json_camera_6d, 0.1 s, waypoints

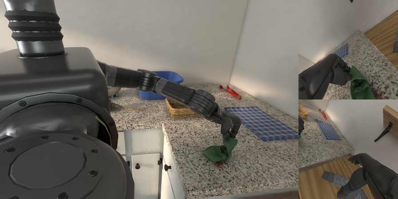R 421 175 298, 13 85 50, 76 -41 50, 96, tips 15 -12 123, 21 106 124, 4 106 125, -13 107 122, -28 104 102. L 315 152 602, 21 86 46, -94 32 -16, 0, tips 14 -37 125, 21 -52 126, 4 -49 126, -12 -47 121, -28 -49 109. Base. Camera 471, 1 -91 -41
{"right": {"position": [0.421, 0.175, 0.298], "rotation": [-0.632, -0.322, 0.704, 0.764, -0.408, 0.499], "gripper": 0.096, "thumb": [0.015, -0.012, 0.123], "index": [0.021, 0.106, 0.124], "middle": [0.004, 0.106, 0.125], "ring": [-0.013, 0.107, 0.122], "little": [-0.028, 0.104, 0.102]}, "left": {"position": [0.315, 0.152, 0.602], "rotation": [0.282, 0.399, -0.873, -0.936, 0.316, -0.157], "gripper": 0.000, "thumb": [0.014, -0.037, 0.125], "index": [0.021, -0.052, 0.126], "middle": [0.004, -0.049, 0.126], "ring": [-0.012, -0.047, 0.121], "little": [-0.028, -0.049, 0.109]}, "base": [0.000, 0.000, 0.000]}

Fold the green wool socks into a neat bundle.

{"right": {"position": [0.421, 0.176, 0.298], "rotation": [-0.627, -0.323, 0.709, 0.769, -0.402, 0.497], "gripper": 0.096, "thumb": [0.015, -0.012, 0.123], "index": [0.021, 0.106, 0.124], "middle": [0.004, 0.106, 0.125], "ring": [-0.013, 0.107, 0.122], "little": [-0.028, 0.104, 0.102]}, "left": {"position": [0.295, 0.169, 0.607], "rotation": [0.397, 0.377, -0.837, -0.876, 0.427, -0.223], "gripper": 0.000, "thumb": [0.016, -0.054, 0.119], "index": [0.020, -0.041, 0.122], "middle": [0.005, -0.044, 0.124], "ring": [-0.012, -0.046, 0.121], "little": [-0.028, -0.048, 0.109]}, "base": [0.000, -0.001, 0.000]}
